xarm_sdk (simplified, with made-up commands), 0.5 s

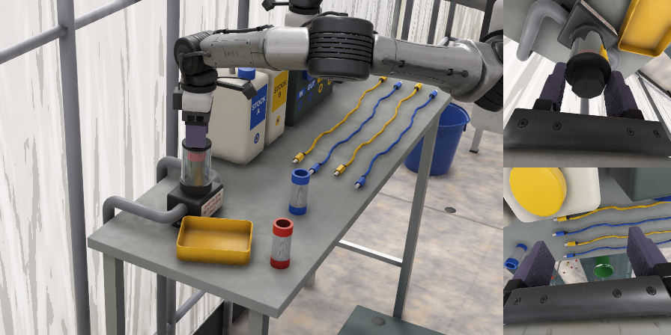R 514 59 228, 0 0 -100, 0 -100 0, 94. L 546 465 182, 0 0 -100, -44 90 0, 50. Camera -204 1739 948, 38 -78 -49, -88 -47 5
right.set_servo_cartesian([514.1, 58.9, 228.2, 180.0, 0.0, 0.0])
right.set_gripper_position(850)
left.set_servo_cartesian([546.4, 465.1, 181.8, -179.9, 0.1, -154.1])
left.set_gripper_position(457)

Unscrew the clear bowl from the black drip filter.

right.set_servo_cartesian([514.2, 59.0, 228.3, 180.0, 0.0, 0.0])
left.set_servo_cartesian([546.5, 465.0, 181.8, -179.9, 0.1, -155.9])
left.set_gripper_position(95)
